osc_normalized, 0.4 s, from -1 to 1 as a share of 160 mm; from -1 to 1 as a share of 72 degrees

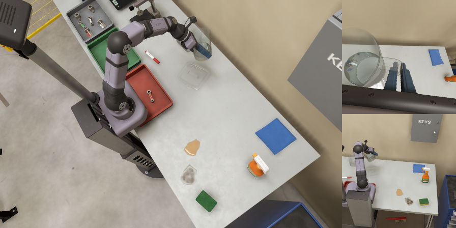R 589 -17 233, 43 -48 -76, -30 -88 38, 10. Camera 169 -590 1292, 6 36 -93, 82 -55 -16

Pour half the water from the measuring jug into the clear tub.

[0.228, 0.482, 0.103, -0.195, 0.047, 0.153, 1.00]
